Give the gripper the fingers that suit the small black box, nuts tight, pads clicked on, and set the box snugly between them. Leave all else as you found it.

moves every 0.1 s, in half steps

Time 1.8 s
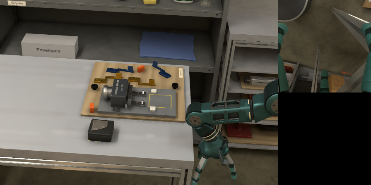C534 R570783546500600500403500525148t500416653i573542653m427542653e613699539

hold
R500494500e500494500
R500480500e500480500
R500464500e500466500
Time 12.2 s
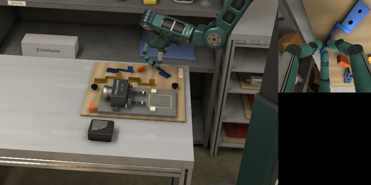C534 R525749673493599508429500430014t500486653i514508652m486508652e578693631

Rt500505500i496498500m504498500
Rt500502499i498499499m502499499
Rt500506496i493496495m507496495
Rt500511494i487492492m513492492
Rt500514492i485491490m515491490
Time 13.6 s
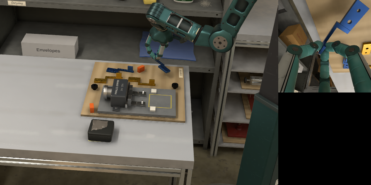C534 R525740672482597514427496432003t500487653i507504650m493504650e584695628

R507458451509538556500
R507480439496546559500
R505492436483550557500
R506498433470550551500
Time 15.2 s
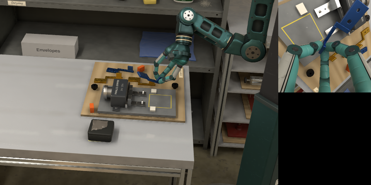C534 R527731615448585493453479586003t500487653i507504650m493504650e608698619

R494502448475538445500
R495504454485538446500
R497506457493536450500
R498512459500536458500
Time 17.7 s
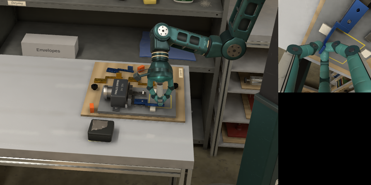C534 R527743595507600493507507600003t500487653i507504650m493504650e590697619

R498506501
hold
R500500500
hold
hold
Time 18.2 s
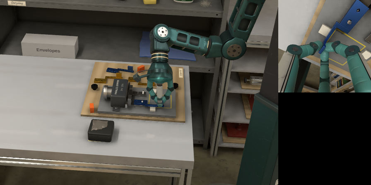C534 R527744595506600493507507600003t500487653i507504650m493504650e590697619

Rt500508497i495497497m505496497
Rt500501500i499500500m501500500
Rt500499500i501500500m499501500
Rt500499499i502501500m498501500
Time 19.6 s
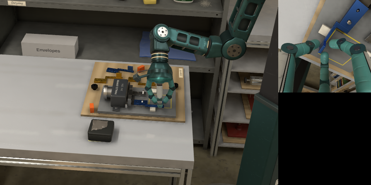C534 R527744595506600493507507600023t500480652i517510652m483510652e590697619

R500484500499500503500m499501500
R499466506500494507500
R493460523500474519500
R486466542499450533500
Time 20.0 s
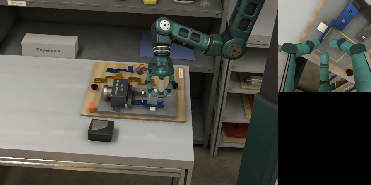C534 R525737598497600493493507600024t500480652i517510652m482510652e590697620

R483480553504438552500
R482492555511436564500
R483500557522434566500
R480502559534434563500
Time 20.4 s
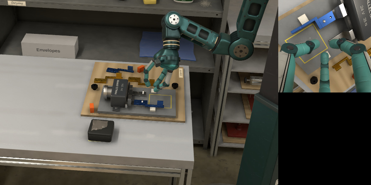C534 R521736610457590492450484585024t500480652i517510652m482510652e598698621

R477502561549434552500
R473502563560434540500
R471500567568434526500
R469500568574434513500
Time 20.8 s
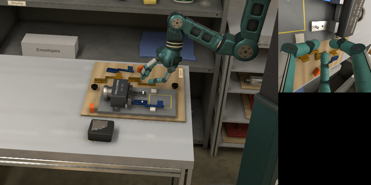C534 R515736623437578500430444545024t500480652i517510652m482510652e602698620

R468500569575434501500
R468500569574434490500
R468498569566432478500
R465496566559432466500
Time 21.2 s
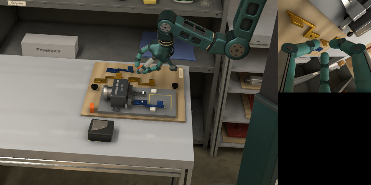C534 R509736640441580509422446468024t500480652i517510652m482510652e594697621

R466496563549430453500
R467498560537430446500
R467500558527432448500
R471506556518432453500
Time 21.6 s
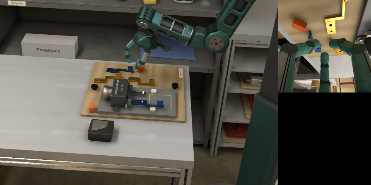C534 R503736652469595507438485423024t500480652i517510652m482510652e576693624

R475514551515434467500
R479520546513440480500
R485526533511452491500
R489526523508468498500
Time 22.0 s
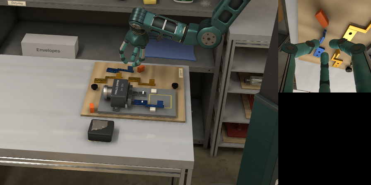C534 R500741661481598505472499404024t500480652i517510652m482510652e570690627

R495518510503484501500
R497506502501494502500
hold
hold
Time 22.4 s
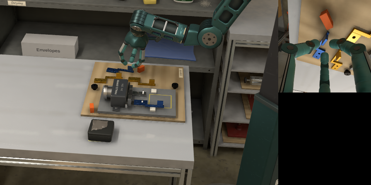C534 R499743662480598505476500403024t500480652i517510652m482510652e571690627

R499512498
R499526498
R501532497
R499526498
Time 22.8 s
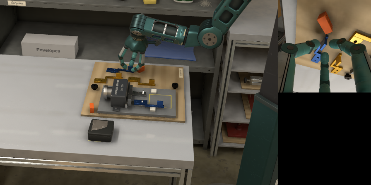C534 R499748661480598505476500403024t500480652i517510652m482510652e571690627

R499516498
hold
R500500500
hold
Rt500502500i498499500m502499500
Rt500505500i496497500m503498500
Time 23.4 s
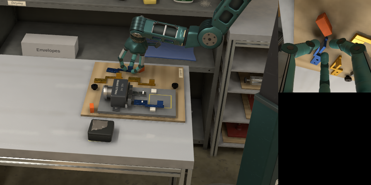C534 R499749661480598505476500403023t500480652i517510653m483510652e571690627

hold
Rt500505500i495497500m504498500
Rt500505500i495497500m504498500
Rt500505500i495497500
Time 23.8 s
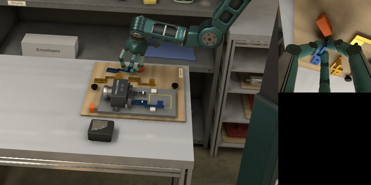C534 R499749661480598505476500403012t500486653i512507653m487508652e571690627

Rt500499500i499500500m504498501
Ri500500499m504498500
Rt500505498i494497497m503498498
Rt500511496i488493494m507496495
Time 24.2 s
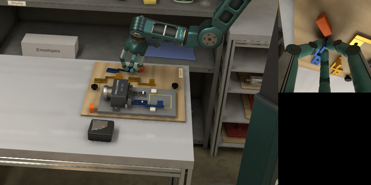C534 R499749661480598505476500403010t500485653i511506653m489506653e571690627

Rt500516493i484490491m512493492
R500498500t500516492i484491490m513492491
R500484500i487492491m510493493
R500464500501500502500t500515492i488492492m509494494
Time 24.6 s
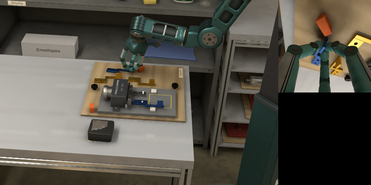C534 R499748661480598505476500403003t500487653i507504651m493504650e571690627

R502438496i488492492m508494495
R509422488501498502500i488492492m508494495
R526424463502498503500i488491492m508494495
R545442435504498502500i489491492m507493495
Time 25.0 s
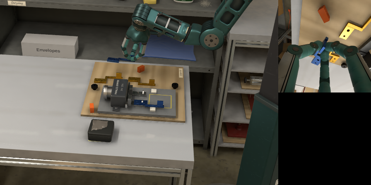C534 R501733658478597506477501403003t500487653i507504651m493504650e573692625

R557468413503498501500i489491492m507493495
R563488405503496501500i489490492m507493495
R566500401504492502500t500516492i489490492m507493495
R566504401504490502500i489490492m506492495
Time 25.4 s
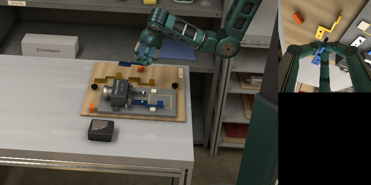C534 R512729641476597508479503402003t500487653i507504651m493504650e586696619

R565504404504488507500i490489492m506492495
R564508409504486510500i490489492m506492495
R553524425503488505500i490489492m506492495
R536538445502490499500i490489492m506492495
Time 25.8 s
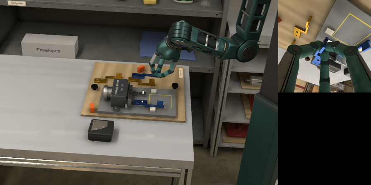C534 R525730622470595509488506401003t500487653i507504651m493504650e600698618

R519542470500494493500t500516491i490489492m505492495
R505536490499498491500i490488492m505492495
R499522498i491488492m505492496
Ri491488492m504492496
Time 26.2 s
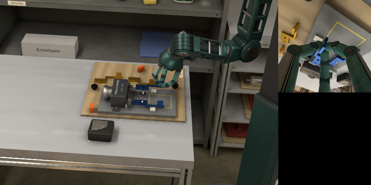C534 R529738616474596510491508401003t500487653i507504651m492504650e602698618

R500500500i491488492m504491496
Ri491488492m504491496
R500500500499500498500i491488492m504491496
R498504501498504497500t500517491i491488492m504491496
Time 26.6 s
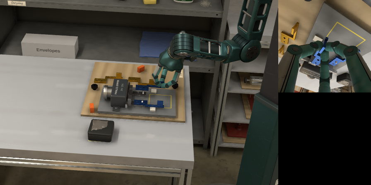C534 R529738616474596509491507401003t500487653i507504651m492504650e601698618

R498506504498506497500i492488492m503491496
Ri492488493m503491497
R501500502499502498500i492488493m503491497
Ri492487493m503491497
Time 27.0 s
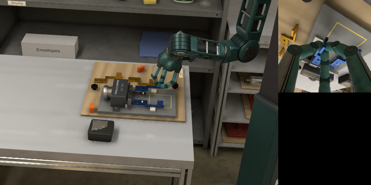C534 R529739616477597509489506401003t500487653i507504651m492504650e600698617

R502500499i492487493m502491497
Ri492487493m502491497
R502502499499500503500i492487493m502491497
R503502501i493487493m502491497
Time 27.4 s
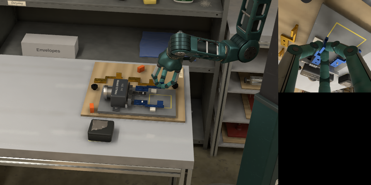C534 R529739616476597508488506401003t500487653i507504651m492504650e600698618

R504504500499500503500i493487493m502491497
R502504499i493487493m502491497
R500506500i493487493m502491497
R498506501i493487493m502491497
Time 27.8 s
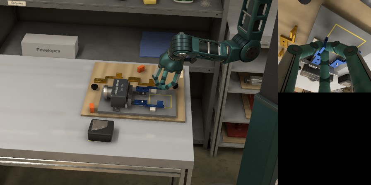C534 R529740616475597508488505401003t500487653i507504651m492504650e602698618

R498510501i493487493m502491497
R500512500i493487493m502491497
R500512500i493487493m502491497
R500510500i493487493m502491497
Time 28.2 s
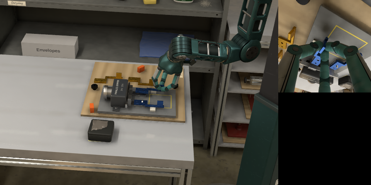C534 R529742616475597508488505401003t500487653i507504651m492504650e602698618

R500508500i493487493m502491497
R500506500t500518490i493487493m502491497
R500504500i493487493m502491497
Ri493487493m502491497
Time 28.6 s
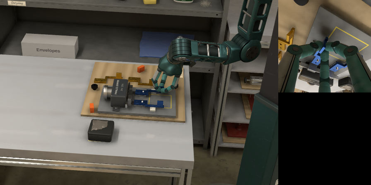C534 R529744616475597508488505401003t500487653i507504651m492504650e602698618

Ri493487493m502491497
Ri493487493m502491497
Rt500514493i493492495m502495498
Rt500505498i498497498m501498499
Rt500499500i501500500m499500500
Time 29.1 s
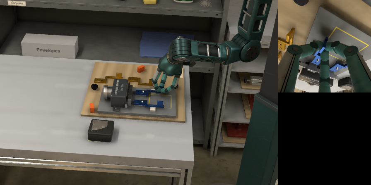C534 R529744616475597508488505401004t500486653i507504651m492505651e602698618

Rt500499500i501501500m499501500
R500500500t500499499i502501500m498501500
Rt500499499i502501500m497501500
Rt500495499i507504500m494504500
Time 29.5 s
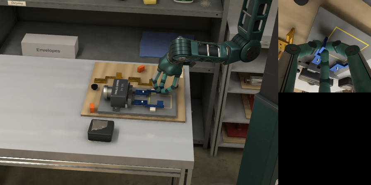C534 R529744616475597508488505401009t500484653i509505651m490506651e602698618

Rt500494499i509505500m492504501
Rt500496500i507504501
Rt500499500m497502502
Rt500501500i502501501
Rm499500501
hold
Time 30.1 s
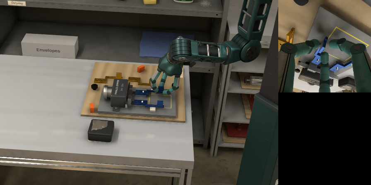C534 R529744616475597508488505401024t500479652i517510652m483510653e602698618

hold
R500484500t500495500i505503500m495503500
R498466501498500501500
R482450504499490498500
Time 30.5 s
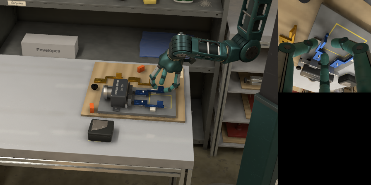C534 R529740616475596508488505401031t500476652i520512652m480512653e601698618

R458442507503478493500
R425456511508458486500
R397478516509442480500
R384494522508434479500
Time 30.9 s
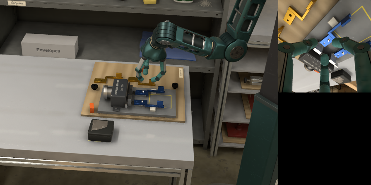C534 R512732619484599505523508403035t500475652i522513652m478513653e588696615

R383498523506432482500
R385500524503432486500
R386500521503430489500
R388500520501430490500
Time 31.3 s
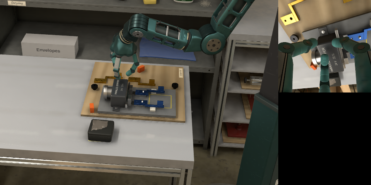C534 R488732624494600502568505426035t500475652i522513652m478513653e569690616

R388502520499430491500
R394512518498434492500
R407524517499442494500
R438540510499460498500
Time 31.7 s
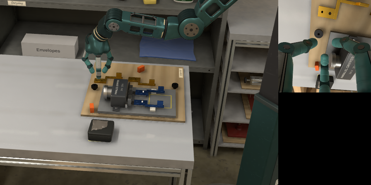C534 R469734628501600501591499459035t500475652i522513652m478513653e550678620

R470552504498480501500
R493552500
R501540497498498504500
R501522497
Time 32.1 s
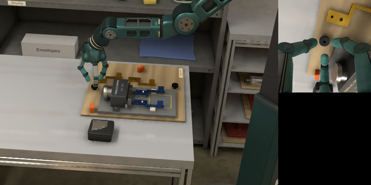C534 R465744628500600500595500468035t500475652i522513652m478513653e546674621

hold
hold
hold
R503514501
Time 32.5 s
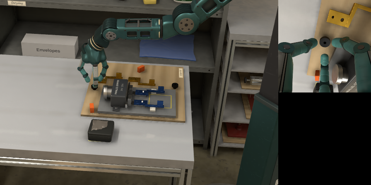C534 R464745628500600499595500468035t500475652i522513652m478513653e546674621

R503524501502500499500
R501528502
R498524501
R501516502
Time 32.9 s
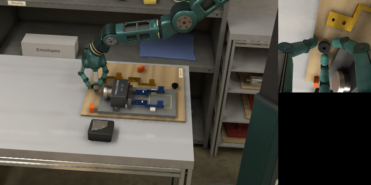C534 R465750628500600500595500468035t500475652i522513652m478513653e544672621

R500506500
hold
hold
Rt500503500i498499500m503498500
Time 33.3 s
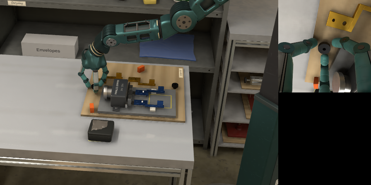C534 R465751628500600500595500468035t500475652i522513652m478513653e544672621

Rt500505500i496498500m505497500
hold
Rt500505500i496498500m505497500
Rt500505500i496498500m505497500
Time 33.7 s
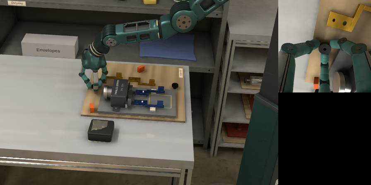C534 R465751628500600500595500468024t500480653i518511652m483510653e544672621

Rt500505500i496498500m505497500
Rt500501499i498499499m503498498
Rt500505497i494497497m507496496
Rt500508496i490494495m511494494
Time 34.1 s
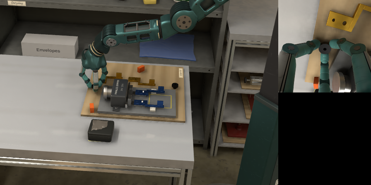C534 R465751628500600500595500468022t500481653i517510653m484509653e544672621

Rt500509496i489494494m511493494
hold
R501496502
R500482500t500506497i494496497m508496496
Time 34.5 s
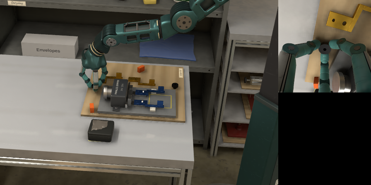C534 R465750629500600500595500468020t500482652i517510652m485509652e544672621

R500462500
R502434499t500506498
R508414502
R533408508500502500500
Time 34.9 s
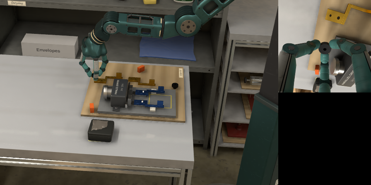C534 R466735629500600500595500468021t500481652i517510652m485509652e548676621

R562420513t500507497i491495496m509494495
R585456516499504498500t500508496i490494495m510494494
R589488518t500509496m511494494
R568514515i490494495
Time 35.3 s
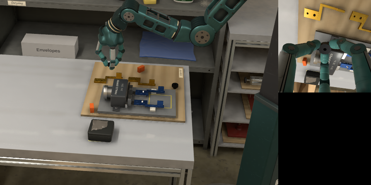C534 R482727632499600500594501466020t500482652i517510652m485509652e561686622

R540520508501502497500
R517516504
hold
hold
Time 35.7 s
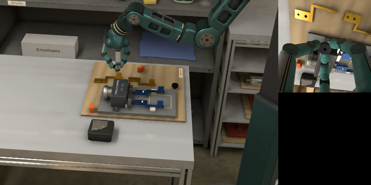C534 R485730633500600500594500465020t500482652i517510652m485509652e566688622

hold
hold
B492500500
B478500500
